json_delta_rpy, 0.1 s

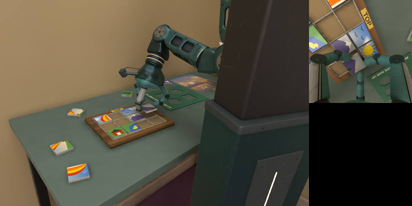R 265 138 43, 19 7 -98, 74 -66 10, 41, tips 0 -34 139, 16 9 132, -29 17 138. Base. Camera -409 350 376, 85 -31 -42, -33 -94 4

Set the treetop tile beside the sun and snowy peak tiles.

{"arm": {"position": {"x": -0.1, "y": 0.0, "z": -3.1}, "rotation": {"roll": 0.1, "pitch": 0.2, "yaw": 0.0}, "grip": 0.18}}
